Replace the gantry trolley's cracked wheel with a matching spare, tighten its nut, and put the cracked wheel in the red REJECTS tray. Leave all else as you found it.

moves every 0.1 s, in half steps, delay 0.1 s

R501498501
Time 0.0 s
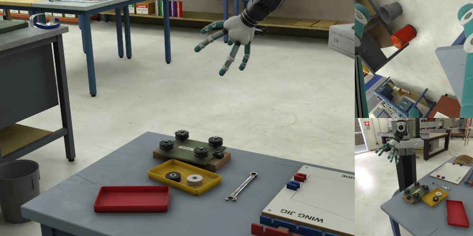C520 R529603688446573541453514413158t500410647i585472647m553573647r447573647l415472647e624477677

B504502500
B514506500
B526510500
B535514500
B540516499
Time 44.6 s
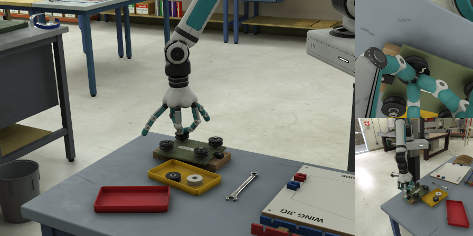C520 R497655645503600495554494416008t500489632i610464630m507509633r492510632l391464631e557512657

R501498501497398506500
R503498500498406504500
R503498500498420504500
R503498500497448503500
R503498500499480501500
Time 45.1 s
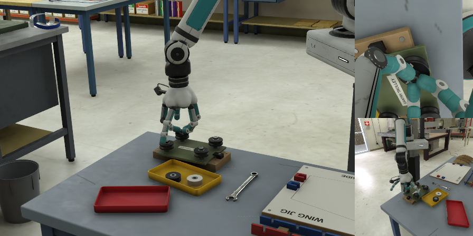C520 R497655645503600496599497486008t500489632i610464630m507509632r492510632l391464631e557512657

R503498500500496500500
hold
Rt500511491m493491492r507492492
R503498500500502500500t500505497i501500499m497496497r503496497l499500499
R503498500500506500500t500499500i499500500m500499500r500499500l499500500
R503498500501524499500i501500500m500501500r500501500l499500500
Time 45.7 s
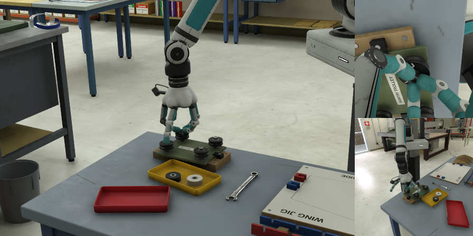C520 R497655645503600495600497491008t500488632i609464631m507509633r492510632l391465631e557512657

R501498501501548499500i501500499m500501499r499501499l501500500
R501500501503572497500t500500499m500501499r499501499
R501500501502592496500t500499499m501501499r498502500
R501498501502600496500t500496499m502504499r497503500
R501498501503602494500t500495500m502504500r498502501
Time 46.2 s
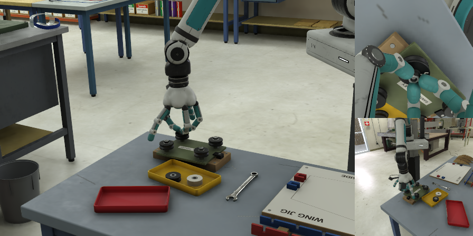C520 R497655644503600495575495434013t500486632i609465631m509511632r491512632l393465632e557512657

R501498501504602496500t500497500i502499499r499501500l497499498
R501498501504602496500l496499498
R501498501502602496500i500500501l499500500
R501498501502602496500i501500500l500500501
R501498501503602494500l499500500
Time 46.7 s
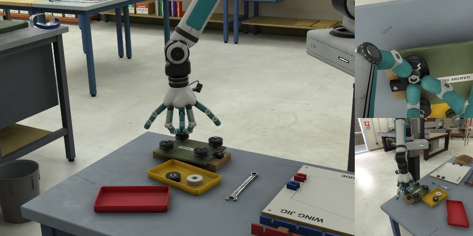C520 R497655644503600495486496401020t500482632i610464631m511514632r489514632l390464631e557512657

R501498501503600494500t500500501i502499498r500501501
R501498501503600497500l498499498
R501498501503602497500
R503498500502602496500
R501498501503602494500
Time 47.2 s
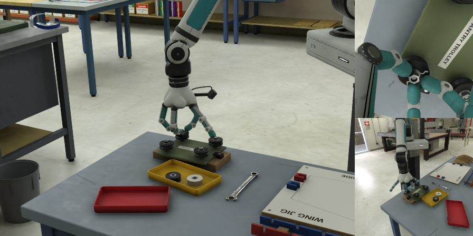C520 R497654644502600496410500457020t500482633i612463629m511514632r489515633l388463629e557511657

R501498501503602494500
R501498501502602496500
R503498503502602496500
R501498501503602497500
R501498501504602496500
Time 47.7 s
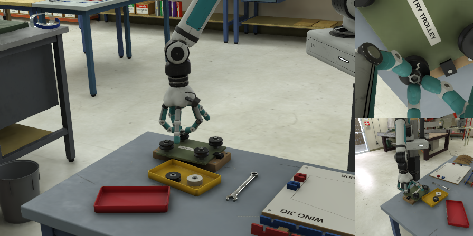C520 R497654645503600495414505551020t500482633i612463629m511514632r489515633l388463629e557511657

R501498501503602494500
R501500501502602496500
R501500501502602496500
R501498501502602496500
R501498501504602496500
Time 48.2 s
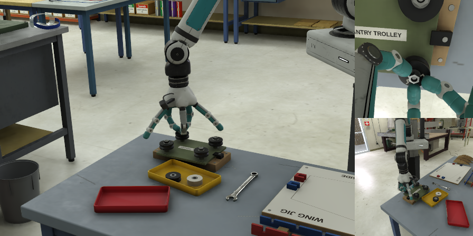C520 R497655644503600495496505600020t500482633i612463629m511514632r489515633l388463629e557512657

R501498501504602496500
R503498500502600496500
R501498501502600496500
R501498501503596497500
R501498501503586497500
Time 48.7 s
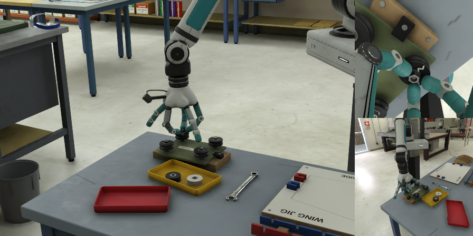C520 R497655644503600495580501560020t500482633i612463629m511514632r489515633l388463629e557512657

R501498501502564496500
R501498501500530497500
R501498501500508500500
hold
hold
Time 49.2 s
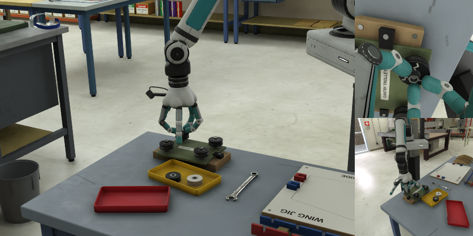C520 R497655644503600495597498525020t500482633i612463629m511514632r489515633l388463629e557512657

R503498503500498500500t500503500m498498500r502497500
Rt500505500m497496500r503496500
R501498501500498500500t500505500r503496500
Rt500505500m497496500r503496500
R503498500500498500500t500500499m497496500r503495500
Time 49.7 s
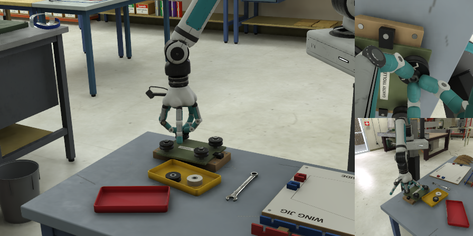C520 R497654645503600496596498526012t500486633i612463629m508511633r492511633l388463629e557512657

Rt500504497i500500501m498498498r502497497l500500501
Rt500511490i498501502m494492492r506492491l502501502
Rt500518485i495502505m491488487r509488486l506502505
Rt500519483i494502505m490487486r510487486l506502505
Rt500517485i494502505m491488487r509488488l506502505
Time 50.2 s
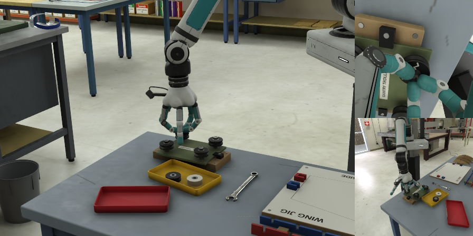C520 R497654644503600496596498527008t500488633i610464632m507510632r493509632l391464632e557512657

Rt500515487i503499497m492489489r508489489l497499497
Rl495499495
hold
hold
hold
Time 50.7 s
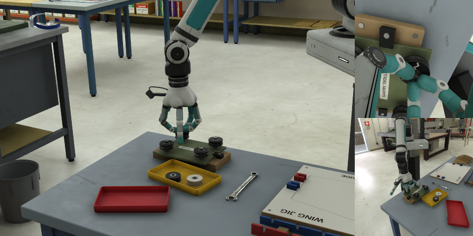C520 R497654644503600496596498527008t500488633i611464630m507510632r493509632l389464630e557511657

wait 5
R501498501499470501500
R501498501497436503500
R501498501498416504500
R501498501497406506500
R501498501496400504500
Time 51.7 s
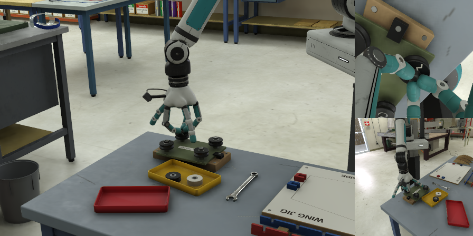C520 R497654645503600496577500563008t500488633i612464630m507510632r493509632l389464630e557511657

R501498501497398506500
R501498501497398506500
R503498500497398506500
R503498500496398504500
R503498500497400503500
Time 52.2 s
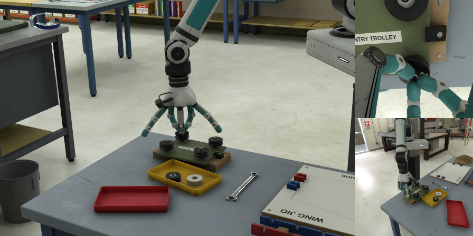C520 R497654645502600496491505599008t500488633i612464630m507510632r493509632l389464630e558511657

R503498500498400504500
R503498500497398506500
R503498500496398504500
R503498500496398504500
R503498500496398504500
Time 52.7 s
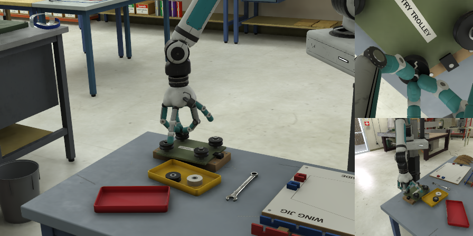C520 R496654645503600496412504548008t500488633i612464630m508510632r493509632l389464630e557511657

R503498500498400504500
R504498502498400504500
R504498502496398504500
R504498502496398504500
R504498502498400504500
